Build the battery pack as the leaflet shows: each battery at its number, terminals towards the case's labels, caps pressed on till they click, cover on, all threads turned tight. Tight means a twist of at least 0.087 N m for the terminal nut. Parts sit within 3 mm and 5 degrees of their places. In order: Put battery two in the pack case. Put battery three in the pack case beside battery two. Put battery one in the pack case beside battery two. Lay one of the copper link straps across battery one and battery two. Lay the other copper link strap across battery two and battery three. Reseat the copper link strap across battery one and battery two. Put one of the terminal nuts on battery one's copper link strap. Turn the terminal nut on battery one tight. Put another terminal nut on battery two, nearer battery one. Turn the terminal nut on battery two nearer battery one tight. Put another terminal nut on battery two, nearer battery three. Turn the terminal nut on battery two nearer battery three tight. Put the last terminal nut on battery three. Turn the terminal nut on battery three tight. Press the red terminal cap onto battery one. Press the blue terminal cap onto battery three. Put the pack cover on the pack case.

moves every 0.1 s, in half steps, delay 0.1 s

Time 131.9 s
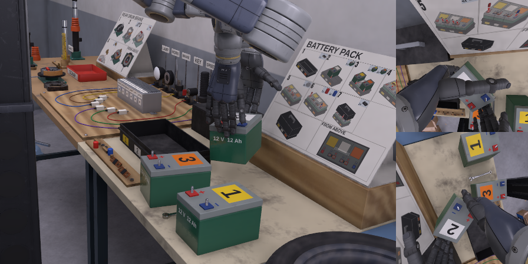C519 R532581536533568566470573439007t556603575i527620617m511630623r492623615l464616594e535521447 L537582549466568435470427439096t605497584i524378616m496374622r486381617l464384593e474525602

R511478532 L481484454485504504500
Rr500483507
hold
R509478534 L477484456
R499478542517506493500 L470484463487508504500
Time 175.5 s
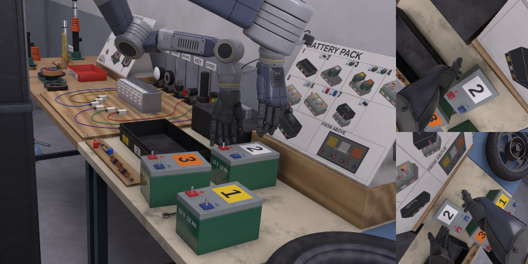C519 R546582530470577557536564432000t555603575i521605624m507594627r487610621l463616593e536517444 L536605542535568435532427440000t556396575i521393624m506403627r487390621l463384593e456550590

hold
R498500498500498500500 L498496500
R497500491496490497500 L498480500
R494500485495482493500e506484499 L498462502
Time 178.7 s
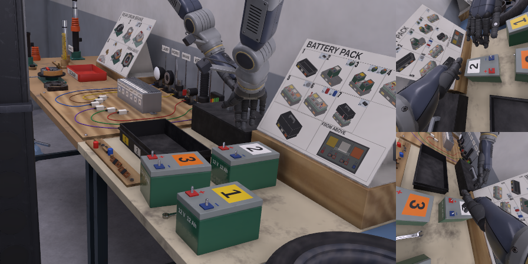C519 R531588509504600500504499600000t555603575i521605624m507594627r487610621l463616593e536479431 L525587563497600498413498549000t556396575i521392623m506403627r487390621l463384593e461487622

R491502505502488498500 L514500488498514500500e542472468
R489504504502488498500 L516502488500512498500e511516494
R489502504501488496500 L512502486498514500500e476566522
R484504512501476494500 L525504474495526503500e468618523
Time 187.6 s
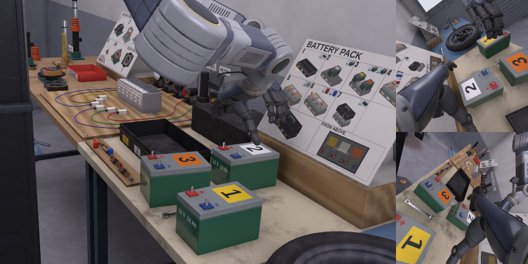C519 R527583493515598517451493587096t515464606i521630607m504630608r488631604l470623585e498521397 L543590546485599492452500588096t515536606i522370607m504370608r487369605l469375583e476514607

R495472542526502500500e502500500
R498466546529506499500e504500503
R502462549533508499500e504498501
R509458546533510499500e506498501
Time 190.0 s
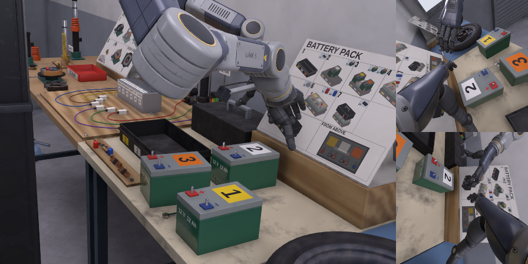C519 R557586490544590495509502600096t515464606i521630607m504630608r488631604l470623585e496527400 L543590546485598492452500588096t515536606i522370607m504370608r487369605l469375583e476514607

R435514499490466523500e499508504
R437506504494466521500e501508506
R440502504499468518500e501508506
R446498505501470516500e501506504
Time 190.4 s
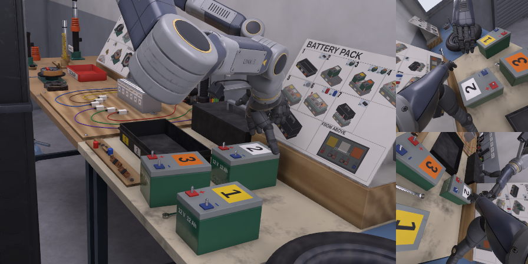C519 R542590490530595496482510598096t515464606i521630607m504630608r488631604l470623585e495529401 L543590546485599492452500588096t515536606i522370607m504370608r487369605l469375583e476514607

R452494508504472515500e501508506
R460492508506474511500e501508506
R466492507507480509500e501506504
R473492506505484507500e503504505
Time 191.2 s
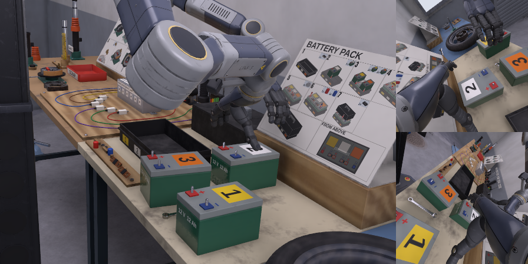C519 R527588492516598509452500588096t515464606i521630607m504630608r488631604l470623585e494531401 L543590546485599492452500588096t515536606i522370607m504370608r487369605l469375583e476514607

hold
R499502516t500503503i500496503m500497503r500496503l501496504 L501508494t500497503i499504503m500503503r500503503l501502503
R500508536t500510509i500488510m500488510r500488510l502495506 L502520488t500490509i499512510m500512510r500512510l502509510
R498514559t500512510i500488510l502495506 L505526485t500488510m500512510
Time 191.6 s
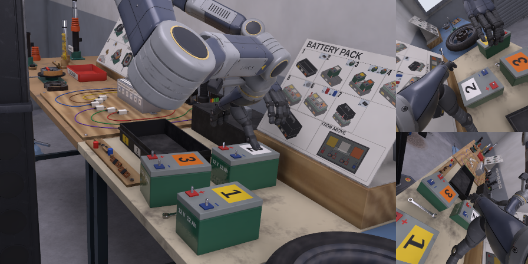C519 R527588493515598509452500588096t515464606i521629607m504630609r488630605l470622587e496531402 L543591545485599492452500588096t515536606i521371607m504370609r487370605l469375584e476514606

R500516575i500490508m500492506r500490508l501495505 L507526485i500510508m500508506r500506504l502508508e514512478
R499518583t500505504i500497502 L507526483t500495504i500503502r500504503e514512476
R500520587t500502500i500496501m500498500 L505528485t500498501i500504502m500502501e512518476
R498520589t500494496i500499500m500498501 L502530486t500506496i500501501l500501501e508520477
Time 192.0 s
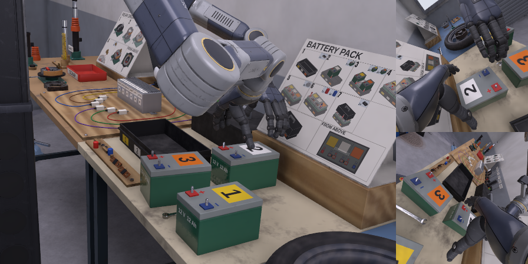C519 R528593511515599508452500588096t515477617i521617617m504619618r488617615l472614595e508537417 L545598541485598492452500588096t515524617i521383617m504381618r487381614l472385594e479519600

R498522585500502498500t500499499m500498502 L502530488t500502498
R499530567t500504502m499500500 L501530494t500499500
R499540542t500517507i500493502m500497500 L498530498t500497502
R499542520t500502501i500500501m500500501 L498528498t500495503i500502501m500501501
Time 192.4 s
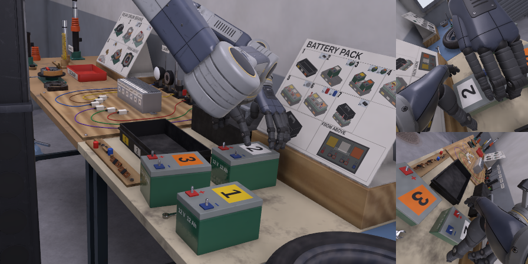C519 R528598526515599507452501588096t515475616i521616617m504617619r488617616l472614595e514541427 L546604539485598492452500588096t515525615i521384618m504383619r487382615l472386595e480522597

R497540504t500504501i500498501m500498501 L498528498t500487505i500509503m500505502
R498540498t500511503i500495502m500495502 L496530499t500499500i500500499m500500501
R498540498t500497499i500501500m499500500 L496528499i500498499m500499500
R498540500t500493498i500504499m500502500e494510509 L498528500t500507498
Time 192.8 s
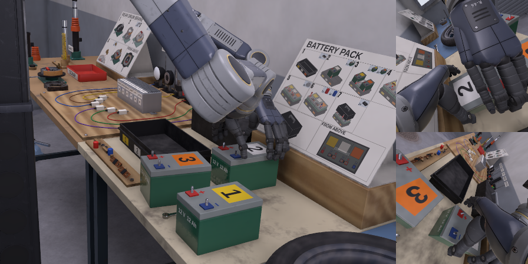C519 R528607529515598508452500588096t515485620i521612619m504614620r488617616l472614595e512544431 L546611539485598492452500588096t515516619i521389620m504386620r487382615l472386595e480526593

R496540501m500504499e496508510 L500526502t500503499m500499499
R498534502 L498524500
R498528500t500498499 L496518499
R498516500 L496510499
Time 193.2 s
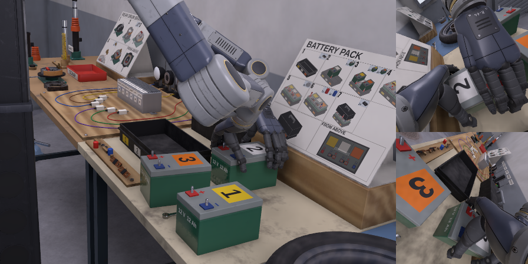C519 R528616529516598508452500588096t515478618i521616618m504617619r488617616l472614595e510546433 L547617539485598492452500588096t515522617i521384618m504383619r487382615l472386595e480530589

hold
hold
Ri500494503m500496503r500496503l500496503 Lt500501500i500505503m500504503r500505503l500504503
Ri500493504m500495503r500495503l500495504 Lm500505503r500506503l500505504
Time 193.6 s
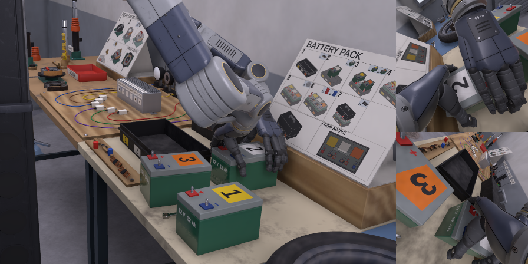C519 R528618529516598508452500588096t516477617i521616618m504617619r488617616l472614595e510547433 L546618539485599492452500588096t515523617i521384618m504383619r487382615l472386595e480531588

Ri500497501m500495503r500495503 Li500505503m500505503r500506503
Ri500501499m500495503r500494503l500496503 Li501500500m500506503r500505503l500504503
R498500498500500500500i500501499m500495503l500493504 Lm500505503l500507504
Rm500495503r500495502l500493505 Lm500505503r500504502l500507504
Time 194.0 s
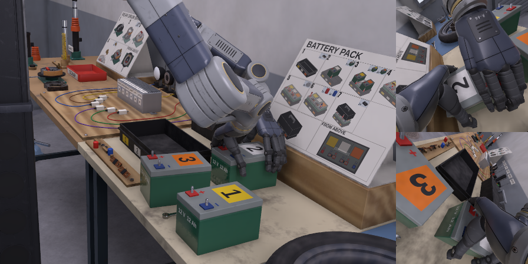C519 R528618529516598508453500588096t516477617i521614619m504610623r488610620l472608600e510547433 L546618539485599492452500588096t515524617i521387620m504390623r487390620l472392600e481531588

Rm500495501r500496501l500499501 Lm500505501r500505501
Rm500494500r500496501l500502499 L496500499m500506500r500505501l500500501
Rm500495500r500493501 Lm500505500r500502501
Rm500494500 Lm500506500
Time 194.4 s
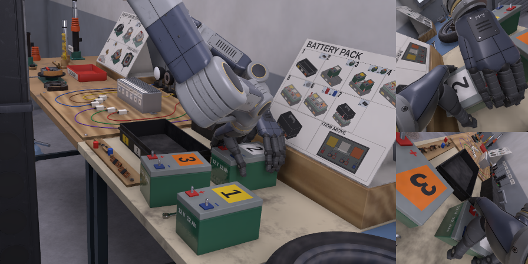C519 R528618529516598508452500588096t515477617i521614619m504605625r488606621l472606601e510547433 L546618539485599492452500588096t515524617i522386620m504396625r487394621l472398603e481531588

Rt500501500m500499500r499499500l500498501 Lm500501500
Rt500515505i500492503m500495501l500497502 Lt500492503i499505502m500502501r500502501l500502501
Rt500530508i499485505m500491501r500499500
Rt501540507i499479506m500486501r500496501 Lm500503501
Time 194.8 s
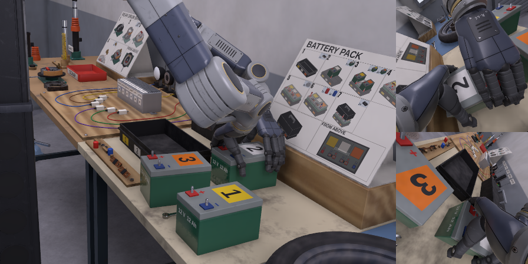C519 R528618529516598508452500588096t515486620i521610621m504602625r487603621l472606601e510547433 L546618539485599492452500588096t515519619i521388621m504398626r487394622l472398604e481531588

Ri499482504m500484500r500494501l500496502 Lt501498501i500503501m500504500
Rl500495503
Ri500484504
Ri500486504m500483500l500497502
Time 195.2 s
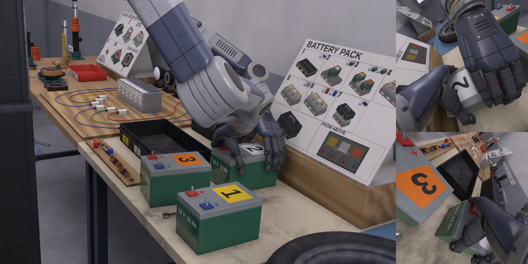C519 R528618529515598508452500587096t515491622i521607621m504602625r487603621l472606601e510547433 L547618539485599492453500588096t514518619i521389621m504398625r487394622l472399604e481531588

Rl500495503
Lt494500501i500507504m500507500r500506500l500496498
Lt495495503i500517504m500516500r500510501l498491495
Lt496493503r500508501
Lt499488504i500517504m500513500r500502501
Rt500527502i500483505r500492502 Lt500486505i500509502m500514500r500503501
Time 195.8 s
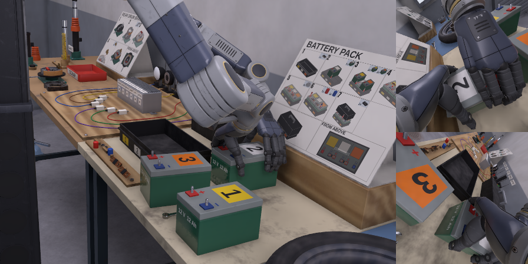C519 R528618528516598508451500587096t516492623i521609620m504603625r487603621l472606601e510547433 L546618539485598491452500588096t511525618i521394622m504400625r487399622l470392600e480531588

Lt501490504i500507502
Li500509503m500515500r500505501
Rt499526501r500490502l501493504
hold
Rt498525502m500481501
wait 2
Rt497524501i500480506
Rt493517501i500493504m500493500r500493500l497503498
Rt494531501i500487505m500485501r500487502l496506496
Rt494534502i500485505r500488502l496506496
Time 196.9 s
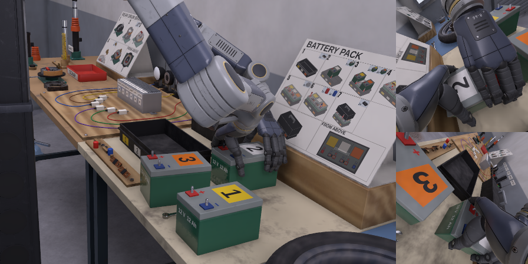C519 R528618528516598508451500587096t516492623i521613619m504605625r487605621l471608600e510547433 L547618539485598492453500588096t512521619i521393622m504399625r487398622l470391599e481531588

Rt497541499m500485501l497505496
Rt499542499i500484506l500499500
Ri500486506l501497502
Rt500539499m500484501r500486503l502496503
Ri500484506l502497503
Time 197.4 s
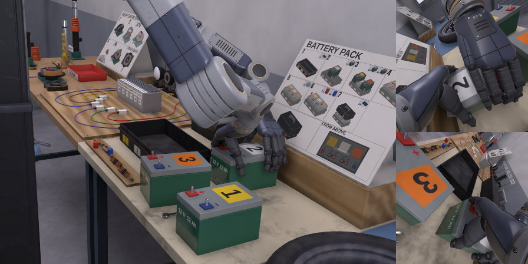C519 R528618528515598508452500588096t513497624i521616618m504606625r487606620l468611597e510547433 L547618539485598492453500588096t512521619i521393622m504399625r487399622l470391599e481531588

hold
Rl500499500
hold
Ri500485506
Ri500486506l500501499
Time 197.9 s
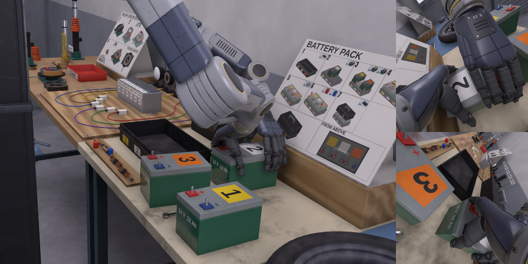C519 R529618528516598509451500587096t514497624i521616618m504606625r487606620l470610599e510547433 L547618539485598492453500588096t512521619i521393622m504399625r487399622l470391599e481531588

Rl500503498
R492498509l500505496 L496498499
R492494509i500485506 L496494499
R492490509i500485506l500501499 L496490499
R493486507 L496486499
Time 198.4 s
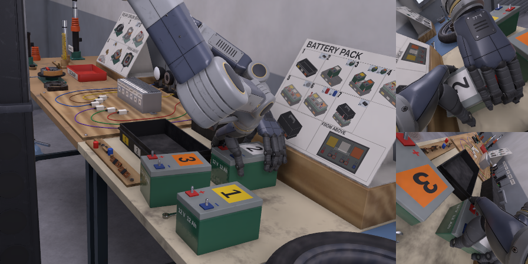C519 R528618528515599508452500588096t515497624i521618617m504606625r487606620l470613596e510547433 L546618539484598492453500588096t512521619i521393622m504399625r487398622l470391599e480531589

Le506488503
hold
hold
hold
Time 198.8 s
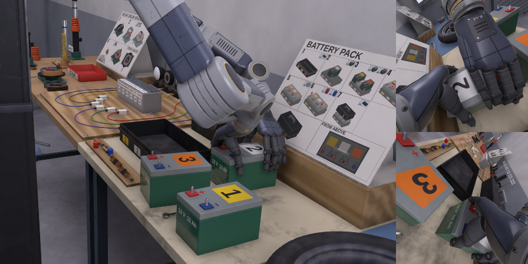C519 R528618528515599508452500588096t515498624i521617617m504606625r487606620l470611598e510547433 L546618539484598492453500588096t511521619i521395623m504400626r487399622l470391599e481529589

R495482505 L498486500
R495478505 L498482500
R495474505 L498482502
R495472505 L496486501i500504501r500504500
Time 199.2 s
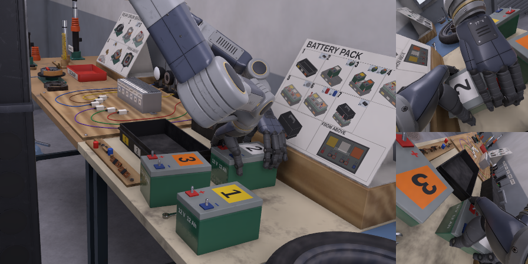C519 R528618528515599508452500588096t516498624i520617617m504606625r487606620l470611598e510547433 L547616539484598491453500588096t512520620i521399624m504401626r487400623l470391599e481529590

Lr500506500
hold
hold
R494488499
R494496499 L494496501
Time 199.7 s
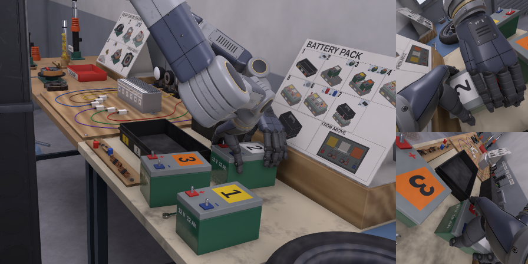C519 R528616529515599508452500588096t516498624i520617617m504606625r487606621l470611598e510547433 L547615539484598492453500588096t511520620i521399624m504402626r487401622l470391599e481528591

R496502499 L496498501
R498504502 L498498502
hold
hold
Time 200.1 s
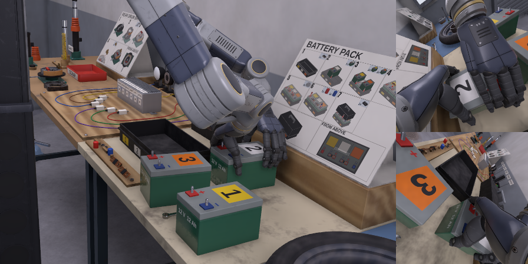C519 R528618529515598510452499588096t516498624i521617617m504606625r487606620l470611598e509547433 L546615539485598492453500588096t512520620i522400624m504402626r487401622l470391599e481528590

R498502500 Lt499505497i500497500m500492500r500494500l499497498
Lt498509495i502484494m500483497r499484496
Lt498511493i502484494m500483497r499483495
Lt501508495i502484493m500483495r499485494
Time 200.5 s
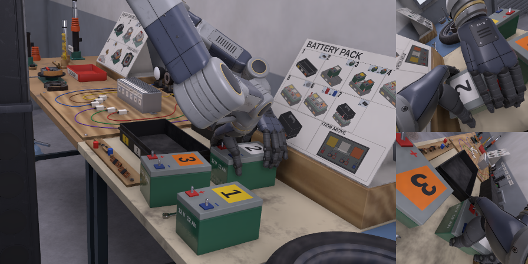C519 R528618529515598510452499588096t516498624i521617617m504606625r487606621l470611598e509547433 L546615539485598491453500588096t511524617i522395623m504396626r487395622l469389598e481528590

Lt502495503i500494497m500491498r499492498
Lt503486508i499499501m500495500r500497500
L498500502t503484508i499502502
Lt503484507m500501501
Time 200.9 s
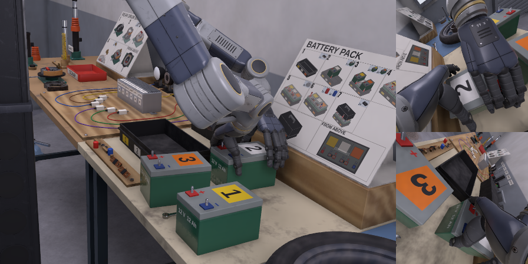C519 R528618529515598510452499588096t516498624i521617617m504606625r487606620l470611597e509548433 L546615539485599492452500588096t512525617i523381617m504379622r486380617l469388597e481528590

Lt502478507i499500500r500501500
Lt500478506i500499499
hold
Lt499484504
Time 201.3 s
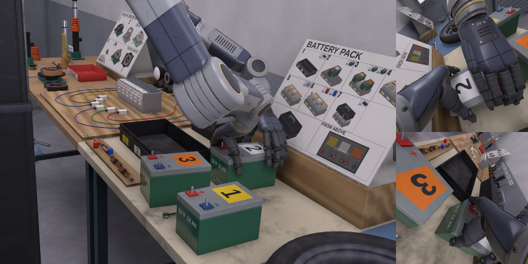C519 R528618529515598510452499588096t516498624i521617617m504606625r487606621l470611597e509548433 L546615540485599492452500588096t515514622i522383619m504380623r486382617l469388597e481528591

L497502491i501493496
L492504497498502500500
L488506502498504500500
L486508502500506500500i500500499
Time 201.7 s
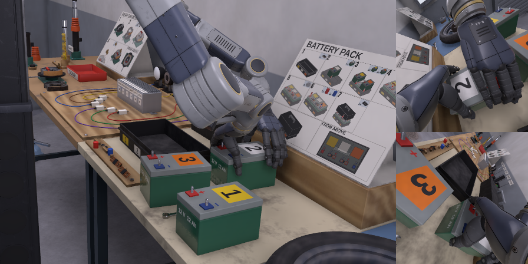C519 R528618529515598510452499588096t516498624i521617617m504606625r487606621l470611597e509548433 L546615541485599492453500588096t514509624i523378616m504380623r486382617l469388597e480528591

L488512500i500503502
L490512498i500505503
L492514499i500504502
Li500505503
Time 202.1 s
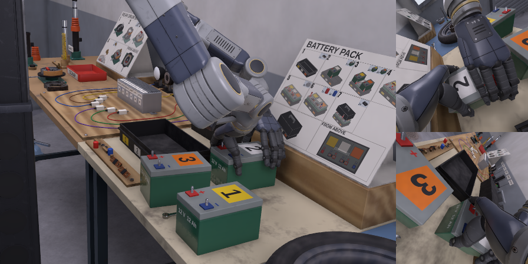C519 R528618529515598510452499588096t516498624i521617617m504606625r487606620l470611597e509548433 L545616541485599492454500589096t514506624i523378616m504380623r486382617l469388597e480529592

hold
Li500504503
Li500505503
Lt500508498i499510505m500509502r501507503
Lt500506499i499514507m500517505r501515505
L492512499i499512506m500517504r500517505
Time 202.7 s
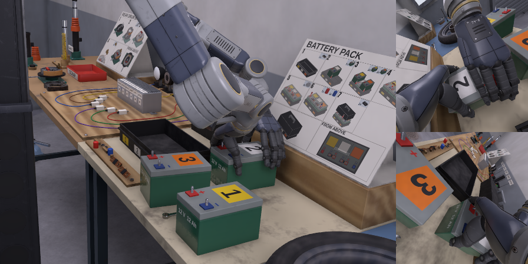C519 R528618529515598510452499588096t516498624i521617617m504606625r487606620l470611597e509548433 L545616541485599492454501589096t514510623i522380618m504385624r486385619l469388597e479529591

Lt501496501i500508504m499518502r498517505
Li500505502m499518501r496518503
Lt500496502i500503502m500518501r497518503
Lt500500501m501517501r499517502
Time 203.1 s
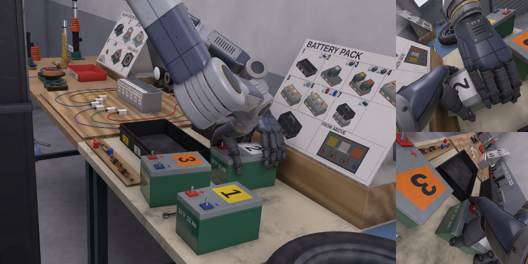C519 R528618529515598510452499588096t516498624i521617617m504606625r487606620l470611597e509548433 L545616540486599491455501589096t513514622i522386621m502398627r484397622l469388597e480529591

Lt501501500i500500501m502516500r498518502
Lt501497501i500502501r497518502
Lt501495502i500503501
Lt500493503i500504502r498516501
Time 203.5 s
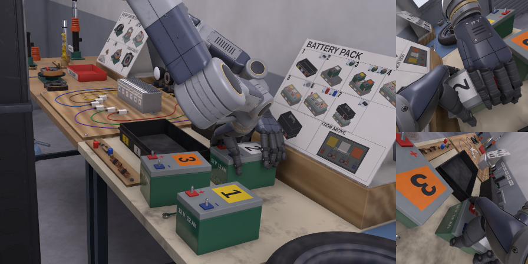C519 R528618529515598510452499588096t515498624i521617617m504606625r487607620l470611597e509548433 L545616540486599491455502589096t514521620i521386621m502401627r481402623l468388597e480530591

Lt500493503i500504502
Lt500491503i500504502r499516501
Lt499502499i501492496m500492500r500494500
Lt499506497i502490495m500483497r497484496
Lt499511494i502491495m500483496r497484495
Li502492495m500483495r496484493
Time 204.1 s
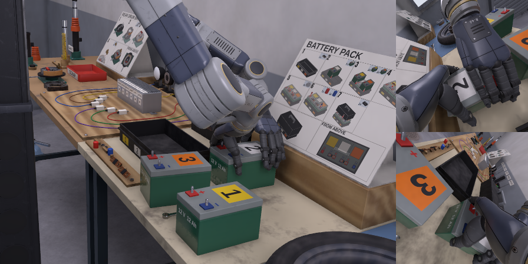C519 R528618529515598510452499588096t515498624i521617617m504606625r487606620l470611597e509547434 L545617541485599492455501589096t513522619i522379617m502390626r480391621l468388597e479530591

Lt499504498i501496497m500491498r496488494
Lt500498501i500500499m500496500r498495499
Li499506503r499501502
Li499505503r504503503l501500500
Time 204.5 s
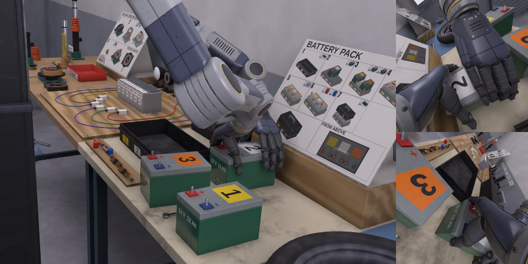C519 R528618529515598510452499588096t515498624i521617617m504606625r487607620l470611597e509548433 L544618541485599492455500589096t513525617i523376614m502379623r477378615l468388597e479530591

Li499505504m501500500r506502501
Lr506501500
Li500504503r507501500
Li500504502r503500500
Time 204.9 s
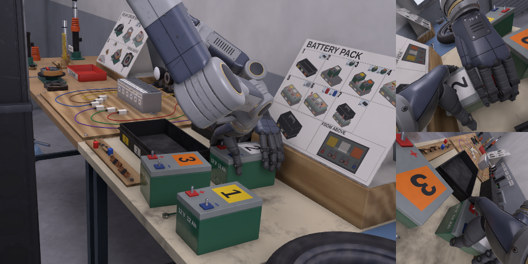C519 R528618529515598510452499588096t515498624i521617617m504606625r487607620l470611597e509547433 L544617541485599492455500589096t513526617i522378617m503379623r484381617l469388597e479530591

Li500505503r501500500
Li501494496m501507501r501507503
Lt501491505i502493496
Lt502482508i503494496m501507501
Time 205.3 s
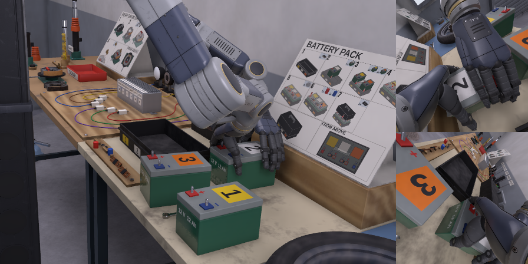C519 R528618529515598510452499588096t515498624i521617617m504606625r487607620l470611597e509547433 L544617541485599492455500589096t513525617i523376615m504384624r487386619l469388597e479530591

Lt502484507i503494496
Li501492494r500502501
Lt501487504i500490492r499504501
Lt501482505r499507502
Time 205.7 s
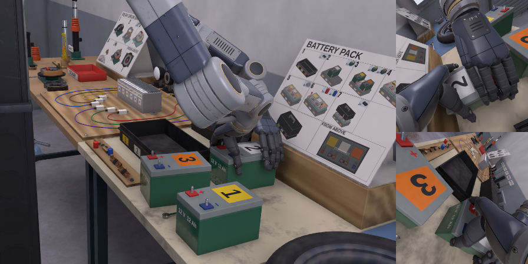C519 R528618529515598510452499588096t515498624i521617617m504606625r487606620l470611597e509547433 L544617541485599493455500589096t515515622i526369610m504387624r487385619l469388597e479530591

Li499497497r499509503
Lr499510504
Lr500511505
L499500496498498500500t501485504r500510505
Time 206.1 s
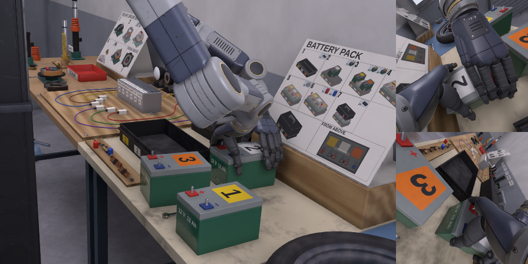C519 R528618529515598510452499588096t515498624i521617617m504606625r487606620l470611597e509547433 L544617542485599493456499590096t515513623i524366608m504387624r486386619l469388597e480530591

hold
hold
Lt500490502m500509501r501508502
Lm499517503r501510503
Lm499517503
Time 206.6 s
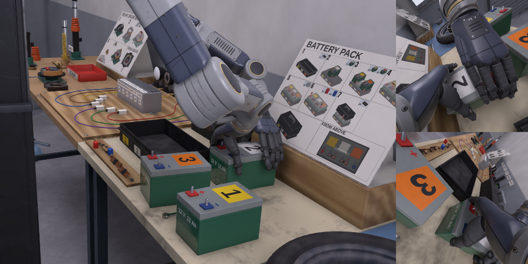C519 R528618529515598510452499588096t515498624i521617617m504606625r487607620l470611597e509547433 L544617542485599492456500590096t516513623i524367608m504389625r486386619l469388597e479530591

Lt499490502m498515502r501507502
Lt500491501m499517501
Lt501490501m500517501r501505501
Lr501505501
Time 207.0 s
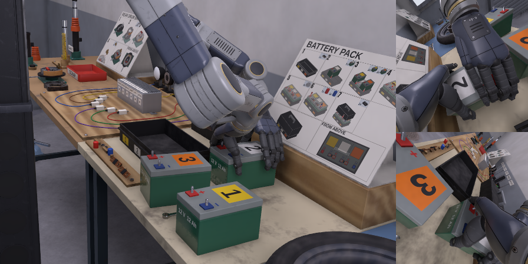C519 R528618529515598510452499588096t515498624i521617617m504606625r487607620l470611597e509547433 L544617541485598492455501590096t516509622i524367608m503396626r487392621l469388597e479530591

Lt501493500m500516501r501505501
Lt500494500r501505501
Lt500493500m500516501
Lt500492500r500504501
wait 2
R500498498 L495496503
R500494498 L495492503
R500488498 L495488505
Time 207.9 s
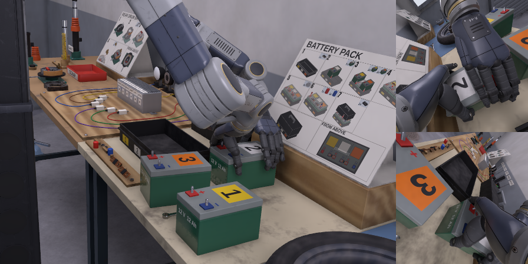C519 R528618529515598510452499587096t515498624i521617617m504606625r487607620l470611597e509547433 L544617540485598491455501589096t516505621i524366608m503397626r486396621l469388597e479530591

R500484498 L497486506
R500480498 L497482506
R499476496 L495478503
R499472496 L495478503
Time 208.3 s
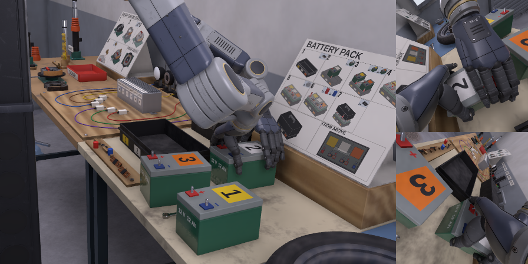C519 R528617529515598509451499587096t515499624i521617617m504607625r487607620l470611597e509547433 L544616541484598492455500589096t516505621i524366607m503397627r486397621l469388597e479529592

R499472496 L495478503
hold
R497464495
Lt500492499r501505501
